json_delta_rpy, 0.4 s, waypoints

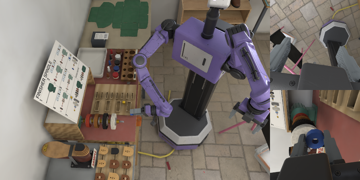R 549 -129 97, 62 -75 -23, -35 0 -94, 35. L 424 413 492, 0 0 -100, 0 -100 0, 94. Camera 1018 396 1347, -40 -42 -82, -69 73 -4

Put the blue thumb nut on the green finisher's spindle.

{"right": {"position": {"x": 41.4, "y": 55.7, "z": 0.6}, "rotation": {"roll": -9.8, "pitch": -8.9, "yaw": 1.1}, "grip": 0.25}, "left": {"position": {"x": -0.2, "y": -0.3, "z": 0.1}, "rotation": {"roll": -0.1, "pitch": 0.0, "yaw": 0.0}}}
